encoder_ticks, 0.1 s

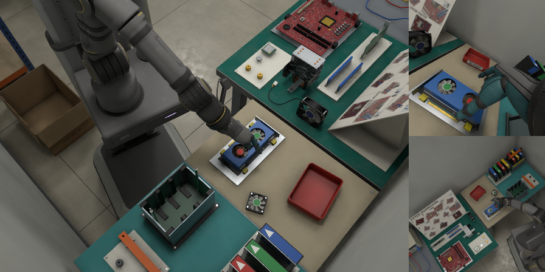R joints -6 3 20 128 38 12 -19, 414 229 92, -9 29 -95, 96 28 0, 61, tips 13 -11 103, 13 89 104, 5 37 62. Torso joints 466. Base. Camera 774 -67 924, -44 22 -87, 49 87 -3
1977,2082,2275,3509,2477,2179,1829,61,13,-11,103,13,89,104,5,37,62,466,0,0,2048

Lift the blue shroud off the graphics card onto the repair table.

1979,2143,2321,3518,2514,2098,1802,61,13,-10,103,14,89,104,5,37,62,466,0,0,2048
